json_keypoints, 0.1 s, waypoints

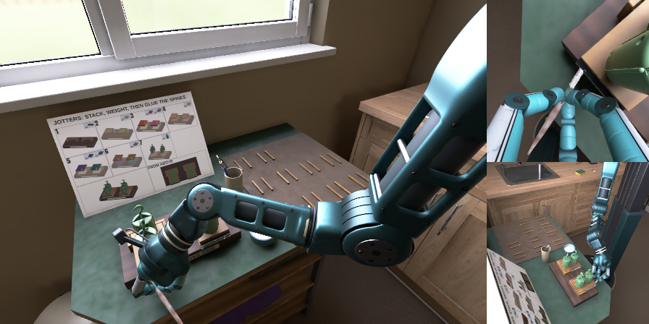R 186 422 42, 8 34 -94, 64 -74 -21, 1, tips 0 -14 151, 4 2 152, -6 4 152. Base. Camera -103 266 551, 80 -10 -59, -14 -99 -2
{"arm": {"points": [176.4, 381.7, 154.1, 179.4, 430.1, 43.8, 192.9, 414.4, 39.3], "thumb": [0.0, -14.3, 151.4], "index": [4.3, 2.5, 151.8], "middle": [-6.5, 3.7, 151.9]}, "base": [0.0, 0.0, 0.000]}

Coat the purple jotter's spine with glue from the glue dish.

{"arm": {"points": [190.4, 347.6, 154.9, 190.0, 398.8, 45.3, 209.0, 376.5, 38.9], "thumb": [0.0, 2.2, 142.2], "index": [-17.6, -9.9, 134.5], "middle": [15.7, -8.8, 135.2]}}
